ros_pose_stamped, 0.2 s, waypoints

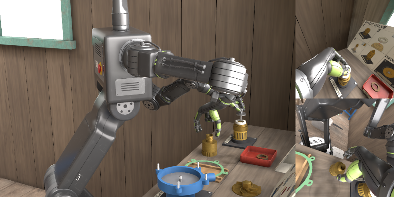R 305 -167 95, 1 1 -100, -50 86 0, 67, tips 15 6 124, 24 88 125, 6 88 125, -10 40 66, -22 39 59. L 477 -96 145, 36 -61 -71, -90 -41 -11, 1, tips 17 -35 125, 16 -56 126, 6 -45 63, -10 -43 56, -22 -42 51. Base. Camera -317 -1534 641, 26 93 -27, 96 -28 -2
right_pose: {position: {x: 0.3053, y: -0.1668, z: 0.0946}, orientation: {x: -0.261, y: 0.965, z: 0.004, w: 0.008}}
right_gripper: {position: 0.0672}
right_thumb: {thumb_x: 0.0151, thumb_y: 0.0056, thumb_z: 0.1244}
right_index: {index_x: 0.0241, index_y: 0.0878, index_z: 0.1254}
right_middle: {middle_x: 0.0061, middle_y: 0.0878, middle_z: 0.1251}
right_ring: {ring_x: -0.0100, ring_y: 0.0404, ring_z: 0.0656}
right_little: {little_x: -0.0215, little_y: 0.0391, little_z: 0.0595}
left_pose: {position: {x: 0.4770, y: -0.0959, z: 0.1455}, orientation: {x: 0.766, y: -0.517, z: 0.345, w: 0.163}}
left_gripper: {position: 0.0005}
left_thumb: {thumb_x: 0.0172, thumb_y: -0.0349, thumb_z: 0.1251}
left_index: {index_x: 0.0159, index_y: -0.0556, index_z: 0.1264}
left_middle: {middle_x: 0.0064, middle_y: -0.0451, middle_z: 0.0632}
left_ring: {ring_x: -0.0102, ring_y: -0.0431, ring_z: 0.0560}
left_little: {little_x: -0.0219, little_y: -0.0420, little_z: 0.0512}
base: {forward: 0.0000, left: 0.0000, turn_left: 0.000}

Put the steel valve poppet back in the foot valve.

right_pose: {position: {x: 0.3057, y: -0.1669, z: 0.0948}, orientation: {x: -0.261, y: 0.965, z: 0.004, w: 0.008}}
right_gripper: {position: 0.0675}
right_thumb: {thumb_x: 0.0152, thumb_y: 0.0058, thumb_z: 0.1244}
right_index: {index_x: 0.0241, index_y: 0.0870, index_z: 0.1254}
right_middle: {middle_x: 0.0060, middle_y: 0.0883, middle_z: 0.1251}
right_ring: {ring_x: -0.0100, ring_y: 0.0404, ring_z: 0.0655}
right_little: {little_x: -0.0213, little_y: 0.0391, little_z: 0.0595}
left_pose: {position: {x: 0.4770, y: -0.0952, z: 0.1362}, orientation: {x: 0.766, y: -0.517, z: 0.345, w: 0.164}}
left_gripper: {position: 0.0000}
left_thumb: {thumb_x: 0.0178, thumb_y: -0.0520, thumb_z: 0.1192}
left_index: {index_x: 0.0190, index_y: -0.0387, index_z: 0.1204}
left_middle: {middle_x: 0.0063, middle_y: -0.0449, middle_z: 0.0635}
left_ring: {ring_x: -0.0103, ring_y: -0.0433, ring_z: 0.0556}
left_little: {little_x: -0.0214, little_y: -0.0420, little_z: 0.0513}
base: {forward: 0.0003, left: 0.0003, turn_left: 0.000}
